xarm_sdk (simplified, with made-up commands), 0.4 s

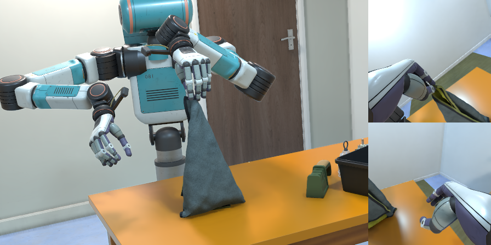R 541 -118 151, 31 53 -79, 86 -51 0, 40, tips 15 20 122, 21 75 123, 4 75 123, -12 76 120, -28 77 107. L 662 90 313, 27 9 -96, -91 -29 -28, 0, tips 15 -43 122, 22 -53 121, 4 -49 123, -12 -48 120, -28 -50 106. Camera 1951 50 507, -98 1 -20, 3 99 -10
right.set_servo_cartesian([540.8, -117.6, 151.4, -180.0, -37.8, 59.1])
right.set_gripper_position(364)
right.move_thumb(15.2, 20.1, 121.9)
right.move_index(21.2, 75.1, 123.0)
right.move_middle(4.1, 74.9, 122.8)
right.move_ring(-12.4, 76.1, 119.8)
right.move_little(-27.7, 77.3, 107.3)
left.set_servo_cartesian([662.1, 89.6, 313.5, -163.7, 0.1, -72.2])
left.set_gripper_position(0)
left.move_thumb(15.1, -42.7, 122.4)
left.move_index(22.4, -53.0, 120.6)
left.move_middle(4.1, -49.1, 123.5)
left.move_ring(-12.5, -47.8, 119.9)
left.move_little(-27.6, -49.8, 106.1)

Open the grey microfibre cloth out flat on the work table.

right.set_servo_cartesian([564.2, -77.7, 121.7, -180.0, -38.9, 71.3])
right.set_gripper_position(370)
right.move_thumb(15.2, 19.9, 122.0)
right.move_index(21.2, 75.3, 123.0)
right.move_middle(4.1, 75.0, 122.4)
right.move_ring(-12.4, 75.9, 119.8)
right.move_little(-27.6, 77.1, 107.3)
left.set_servo_cartesian([632.8, 87.3, 314.3, -163.7, 0.1, -72.1])
left.move_thumb(21.7, -82.3, 95.2)
left.move_index(18.8, -31.8, 109.8)
left.move_middle(5.3, -36.3, 116.5)
left.move_little(-27.7, -49.7, 106.3)
